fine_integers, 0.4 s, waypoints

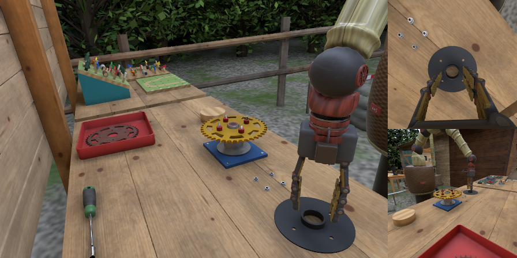R 531 437 49, 1 0 -100, -95 30 -1, 60. Base. Camera 715 882 435, 12 -90 -41, -99 -10 -8
53055,43691,4914,-18505,25335,-107,5995,0,0,0

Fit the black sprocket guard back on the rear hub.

53145,43830,2442,-18390,25391,-106,5995,-5,3,1
